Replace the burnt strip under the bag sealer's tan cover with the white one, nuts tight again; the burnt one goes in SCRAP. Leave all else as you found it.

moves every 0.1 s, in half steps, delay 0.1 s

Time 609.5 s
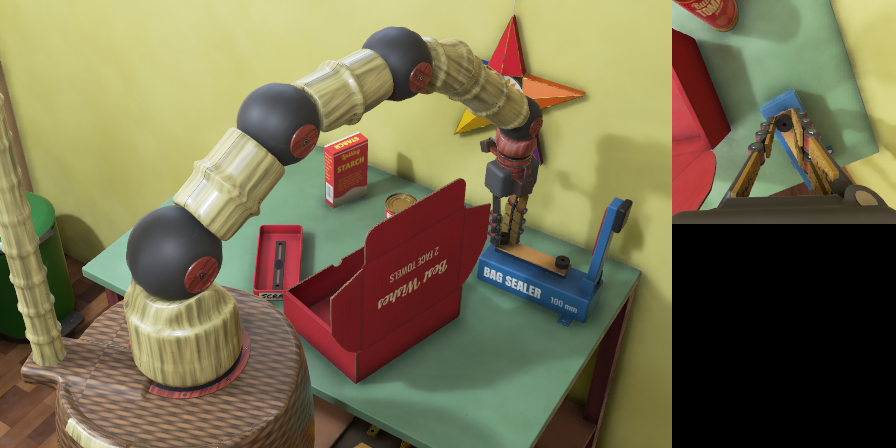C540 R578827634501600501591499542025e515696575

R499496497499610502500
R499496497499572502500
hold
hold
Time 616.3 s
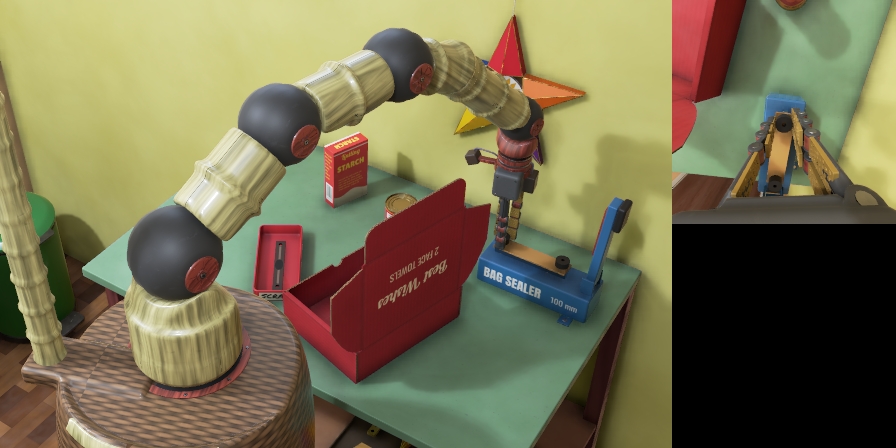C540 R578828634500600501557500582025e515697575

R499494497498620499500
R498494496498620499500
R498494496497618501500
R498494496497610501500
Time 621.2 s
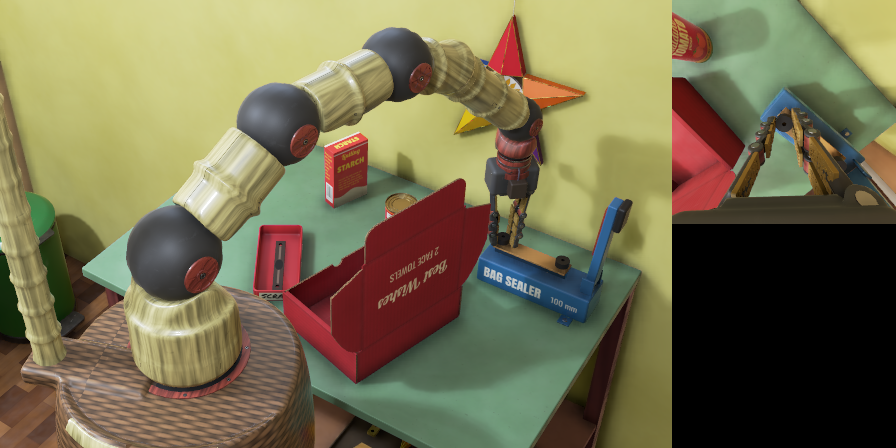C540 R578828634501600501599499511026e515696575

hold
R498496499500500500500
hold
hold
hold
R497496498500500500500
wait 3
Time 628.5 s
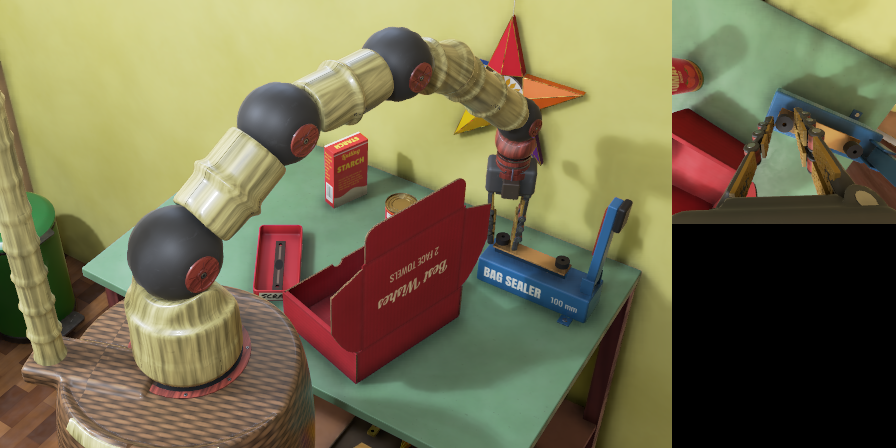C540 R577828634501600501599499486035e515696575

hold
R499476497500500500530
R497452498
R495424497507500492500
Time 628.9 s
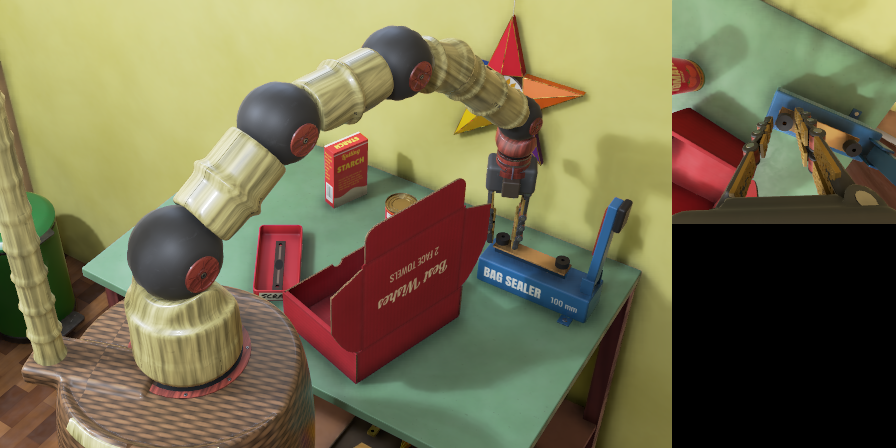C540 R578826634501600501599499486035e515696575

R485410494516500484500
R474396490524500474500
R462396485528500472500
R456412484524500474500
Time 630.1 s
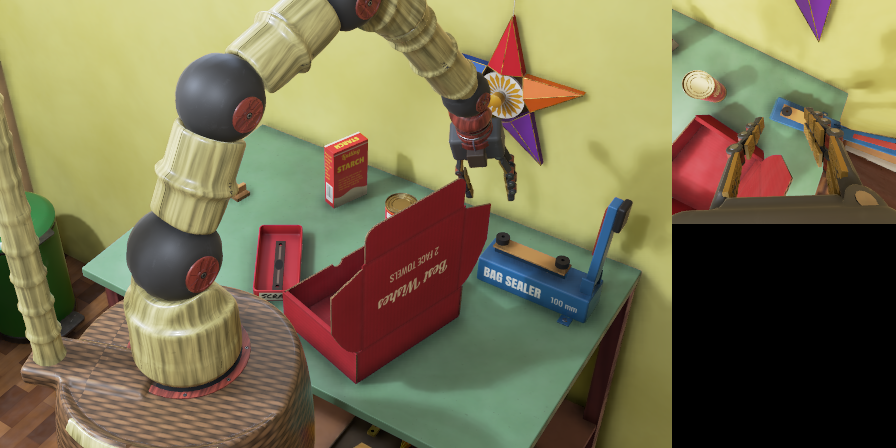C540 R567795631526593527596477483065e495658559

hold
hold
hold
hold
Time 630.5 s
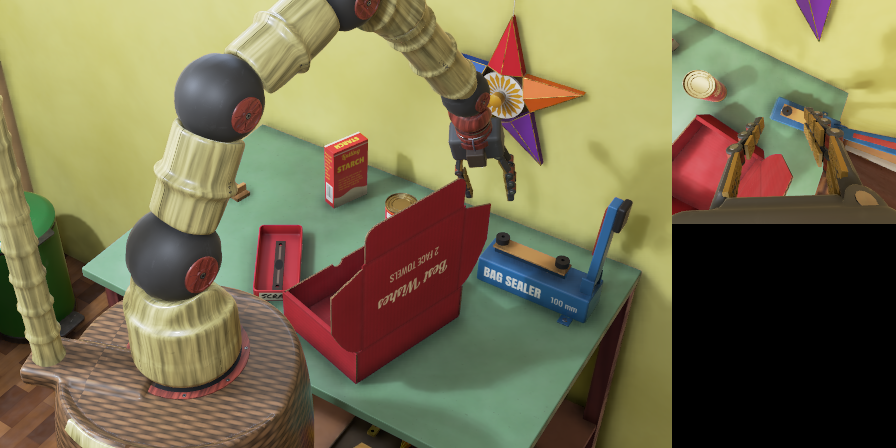C540 R567795630526593527596477483065e495658559

hold
hold
hold
hold
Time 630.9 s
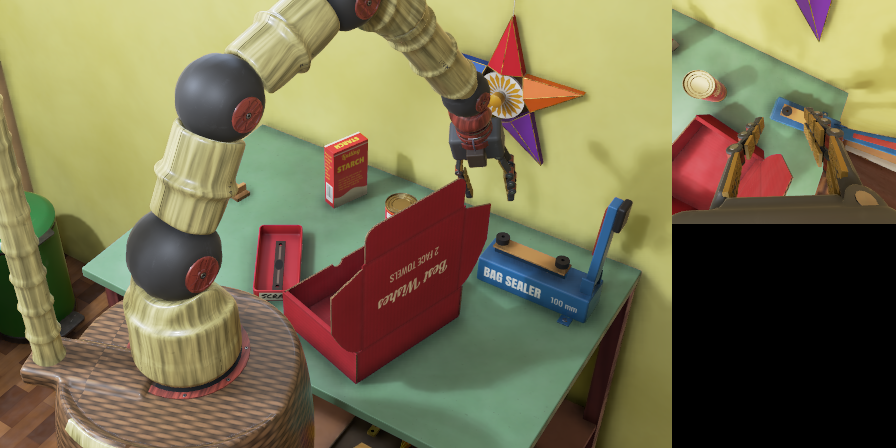C540 R567795630526593527596477483066e495658559

hold
hold
hold
hold
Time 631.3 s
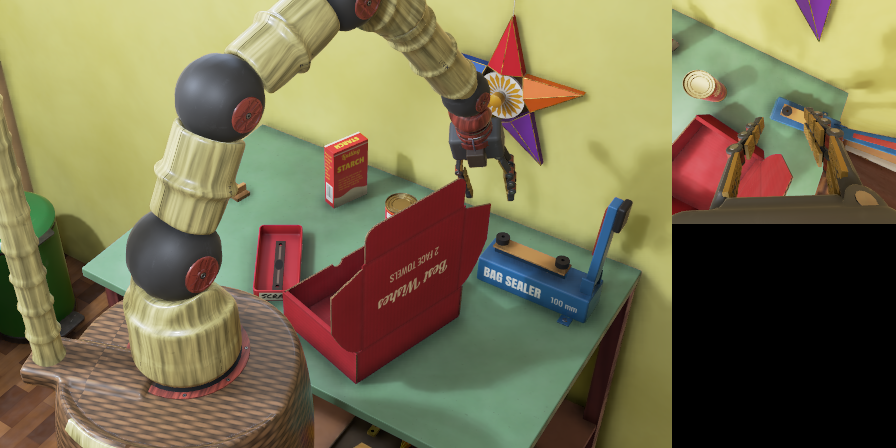C540 R567795630526593527596477483066e495658559

done
